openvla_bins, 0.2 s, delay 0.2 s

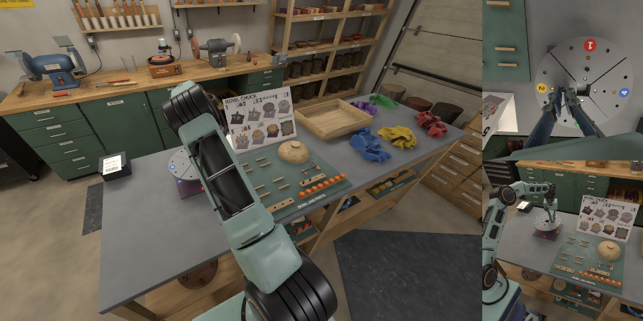R -171 -29 888, -1 73 68, -72 47 -51, 8. Base. Camera 716, 0 -73 -68

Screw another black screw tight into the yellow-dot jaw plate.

128 128 128 128 128 128 42 128 128 128
